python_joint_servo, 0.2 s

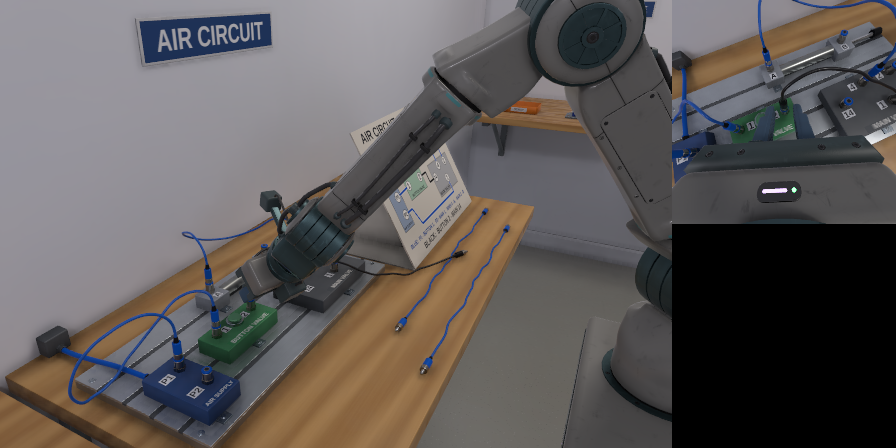R joints -41 32 -19 110 -76 22 116, 637 160 86, 67 -23 -70, -33 -95 0, 26. Torso joints 485. Base. Camera 185 715 516, 44 -80 -41, -87 -49 0
arm.servo_j([-0.716, 0.562, -0.324, 1.924, -1.335, 0.388, 2.025])
arm.gripper.move(0.026)
torso.move(0.485)
base.move(0.000, 0.000, 0.000)

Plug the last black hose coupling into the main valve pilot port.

arm.servo_j([-0.671, 0.478, -0.276, 1.970, -1.263, 0.375, 1.882])
